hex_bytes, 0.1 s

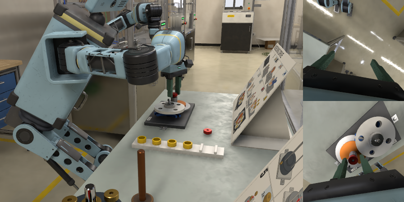R 85 343 1119, -1 100 0, -68 -1 -73, 38. L 10 247 1582, 0 100 1, -6 -1 100, 110. Base. Camera 422, 0 32 95, 100 1 0

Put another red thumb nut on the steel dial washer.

8118077808008007D7A6E800800800800800800000800800800
